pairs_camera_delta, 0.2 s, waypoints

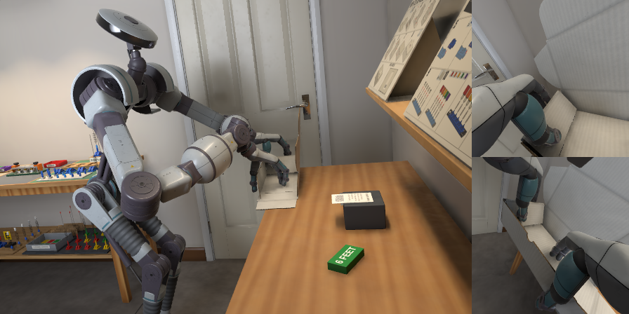R 130 109 1536, 14 95 27, 93 -21 29, 100, tips 21 -2 153, 30 119 155, 6 118 154. L 201 14 1712, 46 87 21, -74 50 -44, 61, tips 21 -16 153, 30 -98 155, 6 -96 155. Base. Camera 495, -13 -96 -23

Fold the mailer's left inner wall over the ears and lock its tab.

R: position x=-1 y=+4 z=+1 rotation rx=+0.4 ry=-0.4 rz=+1.3 grip=-3 thumb thumb_x=+0 thumb_y=+3 thumb_z=+1 index index_x=+0 index_y=-1 index_z=+0 middle middle_x=+0 middle_y=-1 middle_z=+0 | L: position x=+0 y=+2 z=+1 rotation rx=+1.1 ry=+1.0 rz=-0.4 grip=-16 thumb thumb_x=-2 thumb_y=-6 thumb_z=+0 index index_x=+1 index_y=+4 index_z=+0 middle middle_x=+0 middle_y=+0 middle_z=+0 | base forward=+0 left=+0 turn_left=+0.0
